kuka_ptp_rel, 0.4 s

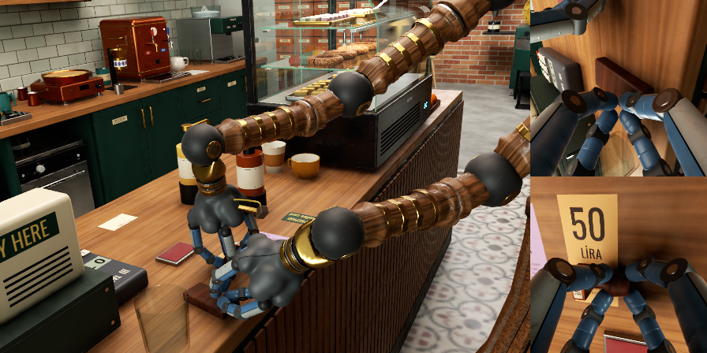R joints 2 55 -43 44 30 -102 26, 810 -102 23, -15 -15 -98, 99 -1 -15, 28, tips 0 -24 179, 25 0 179, -1 24 179, -23 0 179. L joints -44 34 66 84 17 -77 -26, 852 69 44, 57 -55 -61, -80 -19 -57, 10, tips 0 15 179, 15 0 179, 0 -15 179, -14 0 179. Torso joints 504. Camera 969 877 579, -23 -91 -35, -96 26 -5

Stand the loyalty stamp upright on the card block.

R: PTP_REL {A1 0.04, A2 0.12, A3 0.10, A4 0.51, A5 0.01, A6 -0.57, A7 0.14}
R: GRIP(12.7)
R: SET_ring({ring_x 0.9, ring_y 0.1, ring_z 0.5})
L: GRIP(12.9)
